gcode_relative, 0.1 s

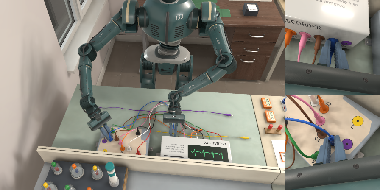R 631 -257 61, 41 51 -76, 78 -63 1, 10. L 591 71 45, 77 1 -64, 1 -100 -1, 11. Base. Camera 1301 48 1145, -66 -12 -74, -13 99 -4

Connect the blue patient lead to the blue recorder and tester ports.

T1 G91 G1 X-0.2 Y-0.1 Z4.4 A0.3 B-0.2 C-0.1 S0.3
T2 G91 G1 X-3.3 Y0.1 Z-0.4 A0.0 B0.5 C0.2 S0.0
M100 (base) 0.3 0.0 0.0
